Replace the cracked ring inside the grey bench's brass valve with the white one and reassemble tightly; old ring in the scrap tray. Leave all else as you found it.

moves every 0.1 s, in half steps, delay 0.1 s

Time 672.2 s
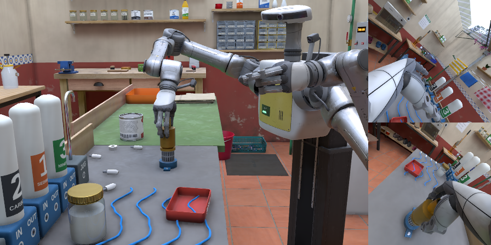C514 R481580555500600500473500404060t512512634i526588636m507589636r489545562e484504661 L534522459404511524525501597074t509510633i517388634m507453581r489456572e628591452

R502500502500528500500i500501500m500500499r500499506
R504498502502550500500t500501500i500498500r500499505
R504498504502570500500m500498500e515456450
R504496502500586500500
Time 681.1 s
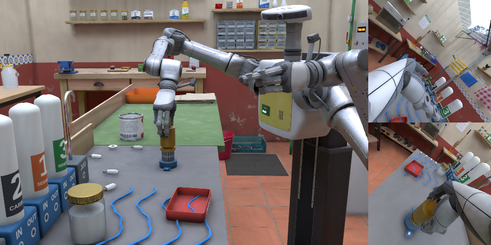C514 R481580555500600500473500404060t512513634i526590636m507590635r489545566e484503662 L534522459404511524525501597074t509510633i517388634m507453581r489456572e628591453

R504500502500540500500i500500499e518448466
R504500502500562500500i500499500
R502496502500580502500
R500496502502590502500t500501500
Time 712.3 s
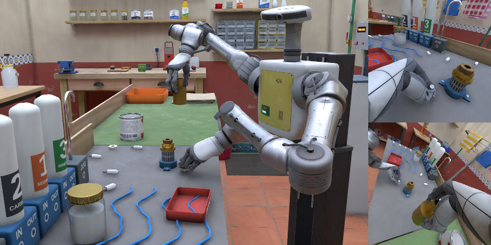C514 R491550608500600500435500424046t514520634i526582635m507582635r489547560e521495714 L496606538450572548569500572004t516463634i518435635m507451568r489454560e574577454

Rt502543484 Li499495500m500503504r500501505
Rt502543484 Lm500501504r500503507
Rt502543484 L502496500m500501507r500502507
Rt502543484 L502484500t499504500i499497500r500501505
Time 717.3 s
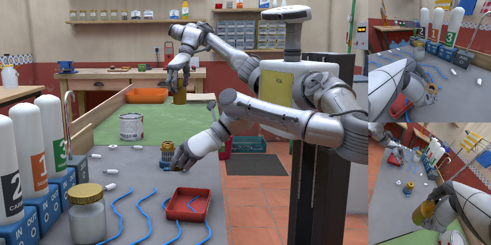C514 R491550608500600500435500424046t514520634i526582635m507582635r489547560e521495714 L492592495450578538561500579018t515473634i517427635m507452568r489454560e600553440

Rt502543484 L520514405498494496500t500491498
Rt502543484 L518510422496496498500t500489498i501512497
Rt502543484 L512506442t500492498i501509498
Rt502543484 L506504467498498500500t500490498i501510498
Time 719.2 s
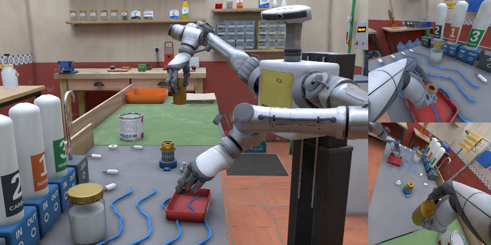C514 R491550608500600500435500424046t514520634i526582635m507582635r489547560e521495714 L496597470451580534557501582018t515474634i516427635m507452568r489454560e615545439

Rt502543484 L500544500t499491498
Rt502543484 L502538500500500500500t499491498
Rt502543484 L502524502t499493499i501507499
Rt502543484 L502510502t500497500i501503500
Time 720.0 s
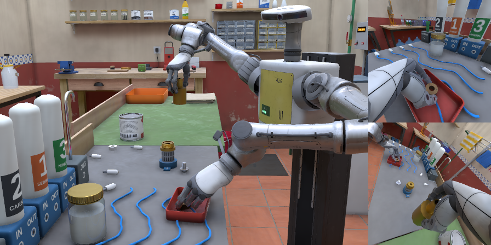C514 R491550608500600500435500424046t514520634i526582635m507582635r489547560e521495714 L496608470451580534558501582020t514475634i516426636m507452568r489454560e614551440

Rt502543484 Lt500503500i500497500
Rt502543484
Rt502543484 Lt500501500i500497500m500501504r500501503
Rt502543484 L502496502m500501507r500501506
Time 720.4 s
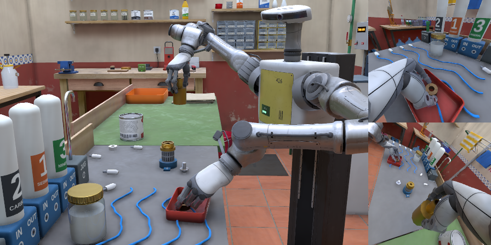C514 R491550608500600500435500424046t514520634i526582635m507582635r489547560e521495714 L496608470451580534558501582024t514477634i516423636m507452568r489454560e614551440

Rt502543484 L502484502t500499500m500502508r500501506
Rt502543484 L502468502m500500507r500501506
Rt502543484 L500446504m500500505r500501505
Rt502543484 L495430513500502500500t500501500i500499500r500501504
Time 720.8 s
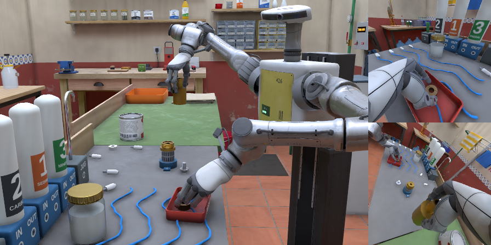C514 R491550608500600500435500424046t514520634i526582635m507582635r489547560e521495714 L496605470451580534558501582023t514477634i516422636m507454576r489455567e615550439

Rt502543484 L480448542500506500500t499504500i500496500m500500502
Rt502543484 L462478577502510502500r500501501
Rt502543484 L450498596502510502500
Rt502543484 L448502598502512502500
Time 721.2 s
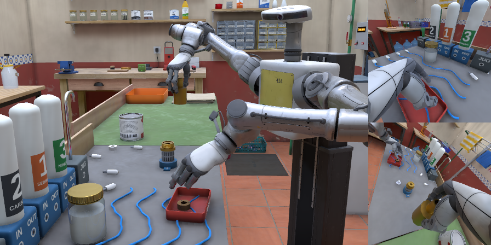C514 R492550608500600500435500424046t514520634i526582635m507582635r489547560e521495714 L492595479452580536561500579028t514480634i516418636m507453580r489456571e608549439

Rt502543484 L450502598502512502500t500501500
Rt502543484 L452502598502512502500
Rt502543484 L452502600502512502500
Rt502543484 L452504600502512504500
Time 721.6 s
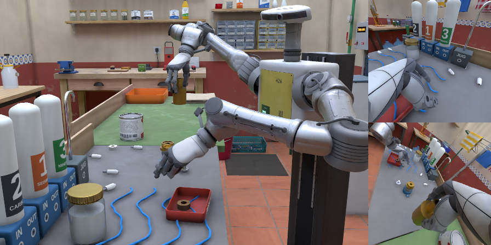C514 R491550608500600500435500424046t514520634i526582635m507582635r489547560e521495714 L480596500455579542567499574030t513481634i516418636m507453580r489457571e589560443

Rt502543484 L452504598502510504500
Rt502543484 L450502598502510502500
Rt502543484 L450502598502512502500
Rt502543484 L452502596502512502500
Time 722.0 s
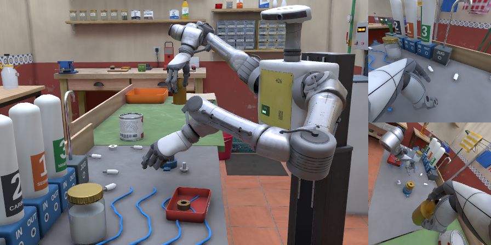C514 R491550608500600500435500424046t514520634i526582635m507582635r489547560e521495714 L470597521457577547573499568030t513481634i516418636m507453580r489457571e570567452

Rt502543484 L454502596502512504500
Rt502543484 L454502596502510504500
Rt502543484 L452502598502510504500
Rt502543484 L450504596502512502500
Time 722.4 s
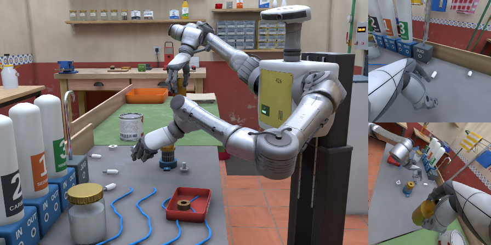C514 R491550608500600500435500424046t514520634i526582635m507582635r489547560e521495714 L459598542460576551579499562030t513481634i516418636m507453580r489457571e553571465

Rt502543484 L452504596502512502500
Rt502543484 L452502596502510504500
Rt502543484 L452502596502510504500
Rt502543484 L452502594502512504500
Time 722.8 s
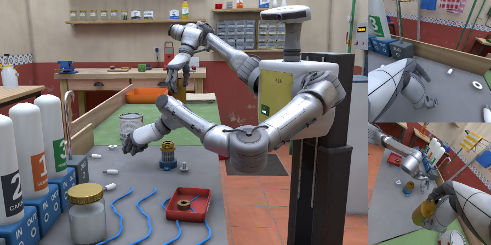C514 R491550609500600500435500424046t514520634i526582635m507582635r489547560e521495714 L448599564464575556584499555030t513481634i516417636m507453580r489457571e539573480

Rt502543484 L452502594502512504500
Rt502543484 L452502592504510504500
Rt502543484 L455502587504510502500e463502583
Rt502543484 L460502579502510502500e468498578
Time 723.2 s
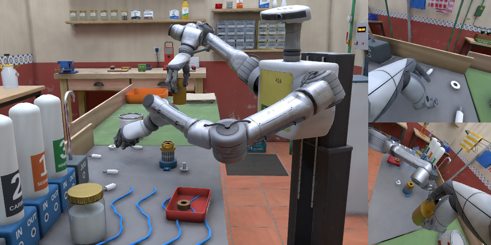C514 R491550609500600500435500424046t514520634i526582635m507582635r489547560e521494714 L437600585468574560588500547030t513481634i516417636m507453580r489457571e528572497

Rt502543484 L470500558502506504500e478498561
Rt502543484 L482498534
Rt502543484 L492498515502502502500
Rt502543484 L498498504e493490509
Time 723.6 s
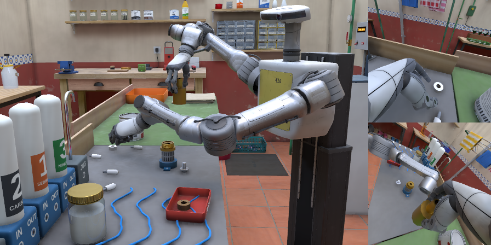C514 R491550609500600500435500424046t514520634i526582635m507582635r489547560e521494714 L430601598471573562591500542030t513481634i516417636m507453580r489457571e523571510

Rt502543484 Le494488503
Rt502543484 L502496498
Rt502543484
Rt502543484
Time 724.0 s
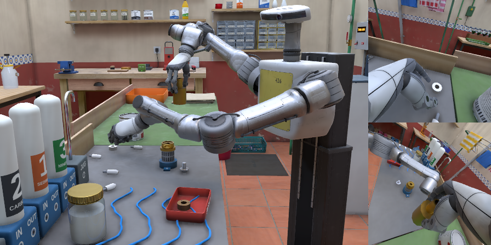C514 R491550609500600500435500424046t514520634i526582635m507582635r489547560e521494714 L429601599471572563591500542030t513481634i516417636m507453580r489457571e523569510

Rt502543484
Rt502543484
Rt502543484i496476494 L504498498
Rt502543484 L504498496
Rt502543484
Rt502543484
Rt502543484
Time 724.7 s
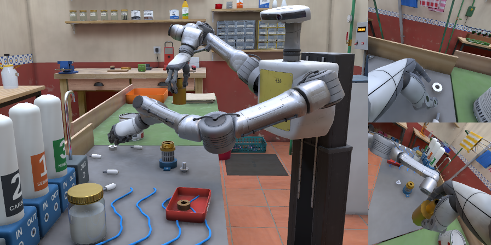C514 R491550609500600500435500424046t514520634i526583635m506582635r489547560e521494714 L429601599471572563591500542030t513481634i516417636m507453580r489457571e523569510

Rt502543484
Rt502543484 L500500500
Rt502543484 L492504505
Rt502543484 L481512510
Rt502543484 L469520515
Rt501543484 L469522515
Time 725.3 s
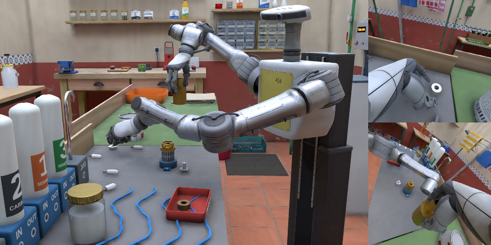C514 R491550609500600500435500424046t514520634i526583635m506582635r489547560e521494714 L427602600472572563591500541030t513481634i516417636m507453580r489457571e522569513

Rt501543484 L479520514
Rt501543484 L489518511
Rt501543484 L497516508
Rt501543484 L501512506t501497500i500504500
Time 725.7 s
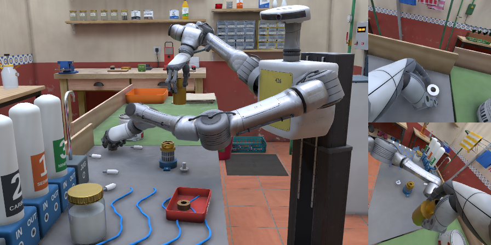C514 R491550609500600500435500424046t514520634i526583635m506582635r489547560e521494714 L421607604472572563591500541030t513481634i516417636m507453580r489457571e521570519

Rt501543484 L500506502t501495500i500506500
Rt501543484
Rt501543484 Lt501495500i500506500
Rt501543485 Lt501496500i500506500
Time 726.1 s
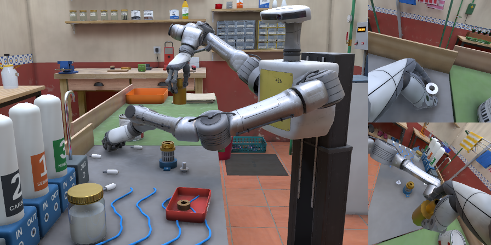C514 R492550609500600500435500424046t514520634i526583635m506582635r489547560e521494714 L421609605472572563591500541025t514479634i516422636m507453580r489457571e521571521

Rt501543485 Lt501496500i500506500
Rt501543484 Lt501495500i500506500
Rt501543484 Lt501498500i500502500
Rt501543484 Lt501493499i501507498
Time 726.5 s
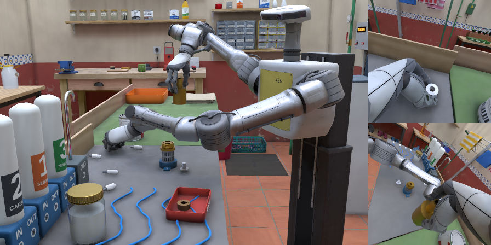C514 R491550609500600500435500424046t514520634i526583635m506582635r489547560e521494714 L421609605472572563591500541020t514477635i516428636m507453580r489457571e521571521

Rt501543485 Lt501487497i502513496m500500497r500500497
Rt501543485 Lt501481495i502517494
Rt501543484 Lt502481495i502516495m500500496r500500497
Rt501543484 Lt502481496i502516495m500500497r500500497
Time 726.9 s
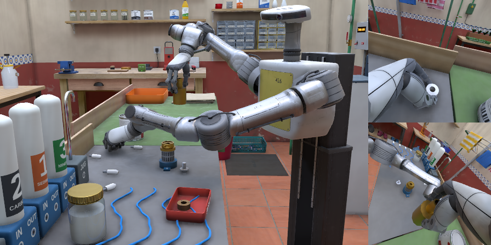C514 R491550609500600500435500424046t514520634i526583635m506582635r489547560e521494714 L421609605472572563591500541018t514476634i517430635m507453577r489457568e521571521

Rt501543485 L504500498t501481496m500500497r500500497
Rt501543485 L504494498t501481496m500500497r500500497
Rt501543485 L504480498t501481496m500500497r500499497
Rt501543484 L511464491498498502500t501484496i502514496m500500497r500499497
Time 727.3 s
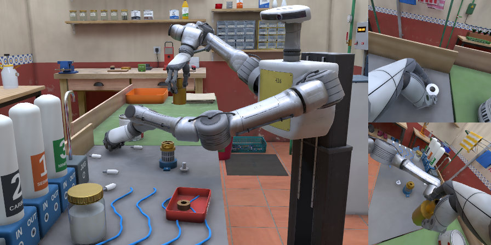C514 R491550609500600500435500424046t514520634i526583635m506582635r489547560e521494714 L421609605472572563591500542018t514476634i517430635m507453573r489457565e521571521

Rt501543484 L530456477500494502500t501489498i501509498m500500497r500499497e498468460
Rt500543485 L552458460500492500500t501491499i501507499m500500497r500499498
Rt500543485 L570462444500490498500t501489498i501509498m500499498
Rt500543485 L581466435500488498500t501488498i502512497m500499498r500498499
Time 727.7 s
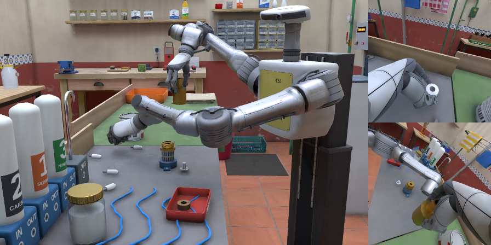C514 R491550609500600499435500424046t514520634i526583635m506582635r489547560e521494714 L428600598468572561589501546019t514476634i516429636m507453570r489455561e521566512

Rt500543484 L585468430500486500500t501486497i502514496m500499499
Rt500543484 L585468432500486498500t501484496i502516495m500499499r500499499
Rt500543485 L585466434500486498500t501483496i502517495
Rt500543485 L585468434500486498500t501482496i503517495e535496434
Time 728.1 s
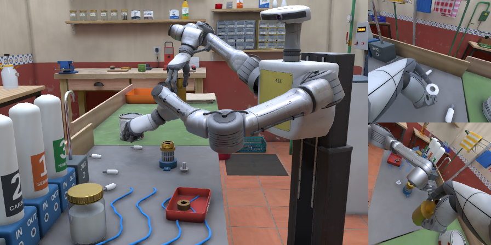C514 R491550609500600499435500424046t514520634i526583635m506582635r489547560e521495714 L445593584461572558583501555019t514475634i516430635m507452568r489453560e527564494

Rt500543485i497477495 L585468432500486498500t501482496e537498438
R504496498502500502500t500543485 L583468433500486498500t501482496
Rt500543484 L583468431498486498500t501482496
Rt500543484 L583468433498486498500t501482496
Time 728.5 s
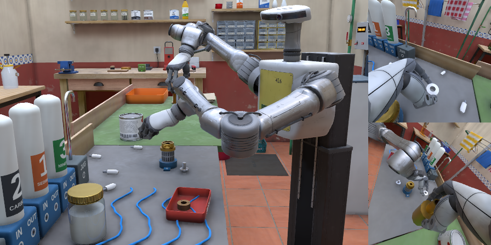C514 R491550609500600500435500424046t514520634i526583636m506582635r489547560e521494714 L462587570455572553577500564019t514475634i517430636m507451568r489454560e535563481

R502496500500500500500t500543484 L583468435500486498500t501482496
Rt500543484 L576476439500488498500t501482496
Rt500543484 L561494451500490500500t501482496
Rt500543484i497476494 L543510467t501482496
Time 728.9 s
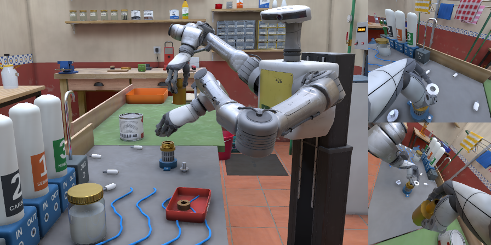C514 R491550609500600500435500424046t514520634i526583636m506582635r489547560e521494714 L478581556451572549571500571019t514475634i517430636m507451568r489454560e544559469

Rt500543484 L520522484500496498500t501482496
Rt500543484 L506522495t501485497i501515496
Rt500543484 L502514500t500490498i500510497
Rt500543484 Lt500492499i500508498
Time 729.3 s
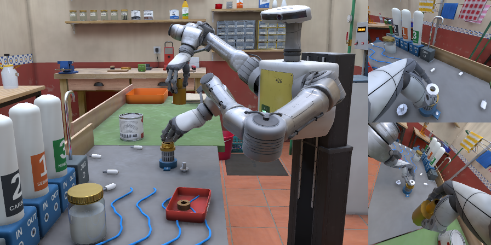C514 R491550609500600500435500424046t514520634i526583636m506582635r489547560e521494714 L482586553450572547569500573019t514475634i516429636m507451568r489454560e548560466

Rt500543484 Lt500492499
Rt500543484 L504498500t500491498r500500501
Rt500543484 Lt500491498m500500501
Rt499543484 Lt500491498
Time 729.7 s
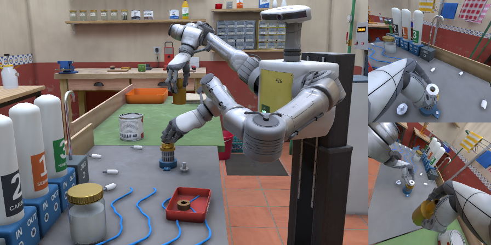C514 R491550609500600500435500424046t514520634i526583636m506582635r489547560e521494714 L482586553450572547569500573020t514476634i516429636m507451568r489454561e548561466

Rt499543484 L502498500t500491498
Rt499543484 Lt500491498
Rt499543484 L502498502t500491498
Rt499543484 Lt500491499
Rt499543484 Lt500491499
Rt499543484 Lt500491499
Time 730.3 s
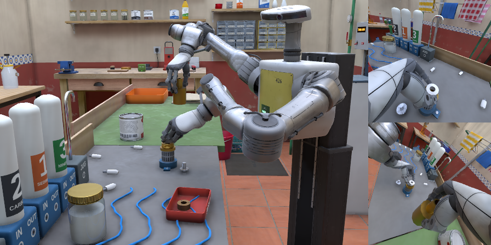C514 R491550609500600500435500424046t514520634i526583636m506582635r489547560e521494714 L482586554450572547569500573019t514476634i516429636m507451568r489453561e547561466

Rt499543484 Lt500491498
Rt499543484 Lt500491498
Rt499543484 L502500496t500491498
Rt499543484 L499502494t500491498
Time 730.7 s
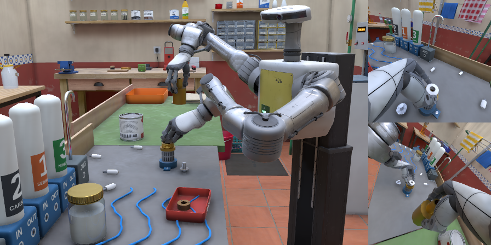C514 R491550609500600500435500424046t514520634i526583636m506582635r489547560e521494714 L482586554450572547569500573019t514476634i516429636m507451568r489453561e547561466

Rt499543484 L501502494t499491498
Rt499543484 Lt499491498
Rt499543484 L502500498t499491499
Rt499543484 L502502500t499491499
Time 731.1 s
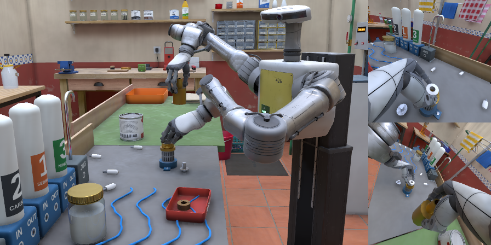C514 R491550609500600500435500424046t514520634i526583636m506582635r489547560e521494714 L481587553450572547569500573019t514476634i516429636m507451568r489453561e548561465

Rt499543484 Lt499491498
Rt499543484 Lt499491498
Rt499543484 Lt499491498
Rt499543484 Lt499491498
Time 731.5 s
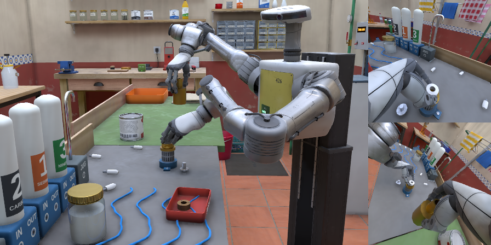C514 R491550609500600500435500424046t514520634i526583636m506582635r489547560e521494714 L481587553450572547569500573019t514476634i516429636m507451568r489453561e548561465

Rt499543484 Lt499491498
Rt499543484 L502502500t499491498i502509498
Rt499543484 L502508500t499491499
Rt499543484 L504510500t499491499
Rt499543484 L504512500t499489498i501510497
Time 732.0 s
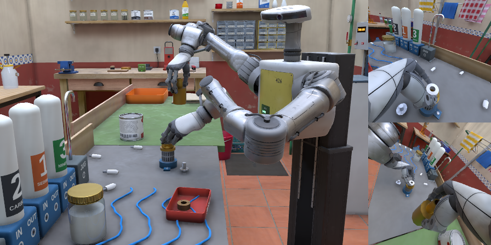C514 R491550609500600500435500424046t514520634i526583636m506582635r489547560e521494713 L481588553450572548569500573019t514476634i517429636m507451569r489453561e548562465

Rt499543484 L502514500t499488498i501512497m500500499r500500499
Rt499543484 Lt499487497i501514496
Rt498543484 L502508498t499486497i502516495
Rt498543484 L502500498t499484496i502518494
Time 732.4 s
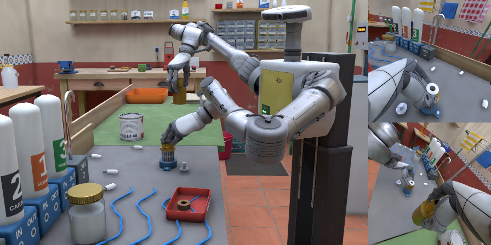C514 R491550609500600500435500424046t514520634i526583636m506582635r489547560e520494713 L482588553450572548569500573018t514474634i516429636m507451568r489453560e549562465

Rt498543484 Lt500483496i503519494
Rt498543484 L502500500t500483496i503518495
Rt498543484 Lt500482496i503517495
Rt498543484 Lt499482496
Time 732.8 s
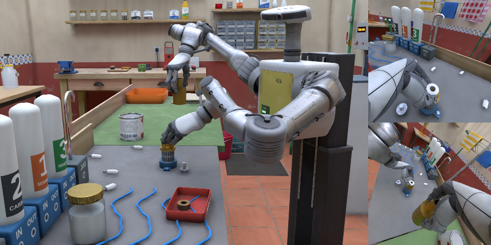C514 R491550609500600500435500424046t514520634i526583636m506582635r489547560e521494713 L481588553450572548569500573019t514475634i517430635m507451568r489454560e548562465

Rt498543484 Lt500486497i502514496
Rt498543484 Lt500495499i501505499
Rt498543484 Lt500501500i500499500
Rt498543484
Rt498543484 Lt500501500
Rt498543484 Lt500501500i500499500
Rt498543484 Lt499503500i500498500
Rt498543484 Lt499504500i500497500
Rt498543484
Rt498543484 Lt499504500i500499500
Rt498543484
Rt498543484 L504488500
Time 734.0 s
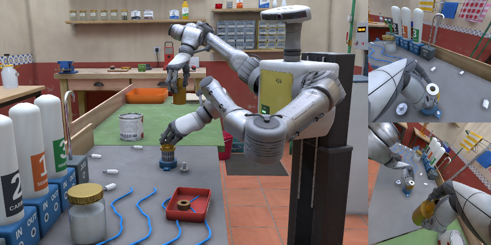C514 R491550609500600500435500424046t514520634i526583636m506582635r489547560e521494713 L481588553450572547569500573026t514480634i517425636m507451568r489454560e548562465

Rt498543484 L506474497t500499500i500499500m500501502r500501502
Rt498543484 L515466488500504500500t501497500i500497500m500501506r500501505
Rt498543484 L529470475500510500500t500498500i499502500m500501512r500503511
Rt498543484 L550488458500516502500t501496500i500505500
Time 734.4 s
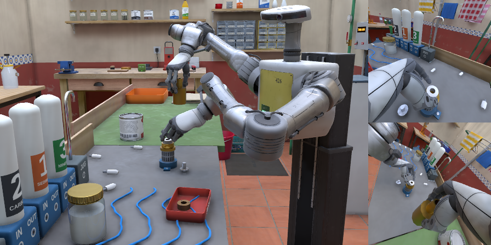C514 R491550609500600500435500424046t514520634i526583636m506582635r489547560e521494714 L482584552450572548569500572026t514480634i517424636m507452570r489454562e549559464

R506496497t498543484 L566508444500518502500t501495501
Rt498543484 L572526442500520500500
Rt498543484 L566538444500520500500t501496500
Rt498543484 L554546456500516500500
